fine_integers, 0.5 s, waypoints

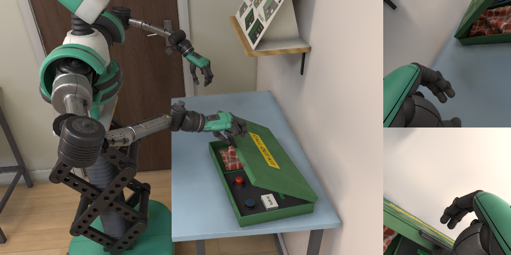R 503 -229 196, 51 6 -86, 85 10 52, 35, tips 15 22 124, 23 72 125, 7 71 125, -10 40 66, -22 39 60. L 425 235 177, 8 -6 -100, -82 56 -9, 30, tips 15 -24 125, 24 -69 125, 6 -69 126, -10 -40 66, -21 -39 60. Base. Camera 363 -1170 855, 0 84 -54, 100 -4 -7
50273,-22918,19556,18077,20436,5686,3491,1531,2150,12403,2346,7166,12470,694,7118,12515,-973,4025,6604,-2167,3942,5981,42511,23538,17733,-14413,27413,-1306,3001,1492,-2407,12457,2385,-6913,12533,627,-6905,12553,-1010,-4016,6610,-2113,-3943,5953,0,0,0

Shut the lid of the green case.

46373,-23410,10284,17157,19475,7050,3428,1437,2235,12505,2341,7238,12513,591,7221,12515,-977,4032,6675,-2151,3943,5992,42528,23542,17730,-14413,27408,-1296,2993,1503,-2387,12460,2384,-6892,12531,625,-6889,12553,-1020,-4016,6554,-2076,-3948,5959,-4,-16,-1
